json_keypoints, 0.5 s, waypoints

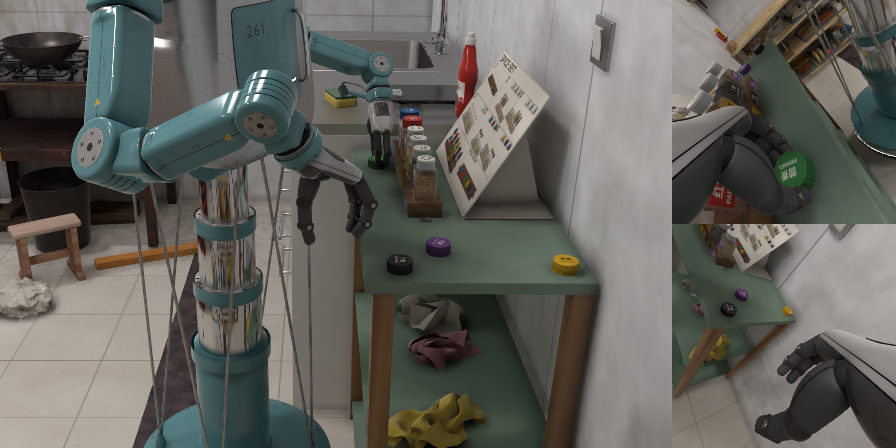R 422 -309 213, 0 0 -100, 50 86 0, 54, tips 15 12 124, 21 81 126, 4 81 125. L 113 469 21, 0 0 -100, -64 77 0, 41, tips 15 -16 124, 21 -73 125, 4 -73 125. Base. Camera 912 -1187 680, -44 80 -41, 87 49 1
{"right": {"points": [422.2, -308.7, 332.8, 403.2, -340.9, 212.9, 440.5, -276.8, 212.7], "thumb": [15.2, 12.1, 124.3], "index": [21.2, 81.0, 125.6], "middle": [4.0, 81.4, 125.3]}, "left": {"points": [112.8, 468.6, 141.1, 93.4, 492.6, 21.1, 132.5, 445.3, 21.1], "thumb": [15.1, -16.4, 124.4], "index": [21.3, -72.9, 125.3], "middle": [4.3, -72.8, 125.1]}, "base": [0.0, 0.0, 0.000]}

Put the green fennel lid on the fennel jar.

{"right": {"points": [422.1, -308.6, 332.7, 403.2, -340.6, 212.8, 440.3, -276.8, 212.6], "thumb": [15.2, 12.7, 124.5], "index": [21.1, 81.2, 125.6], "middle": [4.1, 80.9, 125.4]}, "left": {"points": [130.4, 461.5, 232.6, 110.3, 472.2, 112.7, 150.3, 451.9, 112.6], "thumb": [16.2, -35.5, 121.3], "index": [20.3, -61.0, 123.4], "middle": [4.2, -65.0, 123.3]}}
